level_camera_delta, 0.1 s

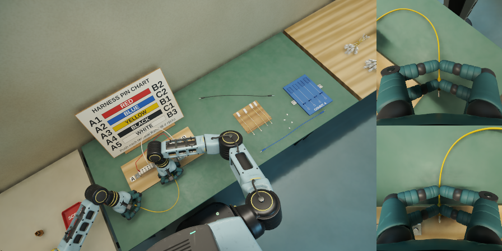R -193 1039 175, 19 93 -32, -86 0 -51, 0, tips 19 -6 109, 19 7 109, -19 7 109, -19 -7 109. L -344 1006 42, 46 87 -17, -37 2 -93, 0, tips 19 7 109, 19 -7 109, -19 -7 109, -19 7 109. Base. Camera 1056, -11 92 39, 99 12 0

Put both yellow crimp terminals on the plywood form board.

R500500500t500501499i500499499m500498499r500502499 L502501518502524504500t500500499i500502499m500502499r500498499 B500500500
